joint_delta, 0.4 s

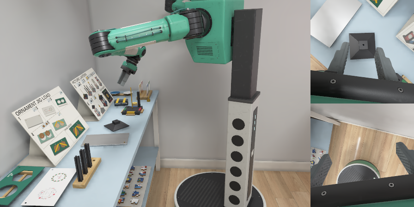R joints 105 2 77 143 91 94 -104, 229 -547 465, 30 -20 -93, -66 -75 -6, 110. L joints 80 46 -101 125 51 -105 -41, 496 272 271, 29 48 -83, 86 -51 1, 44. Torso joints 798. Base. Camera -455 1359 637, 52 -78 -33, -84 -54 -5

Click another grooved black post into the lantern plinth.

R500499498500498500501500 L510638495535516505522500 T499 B500500500
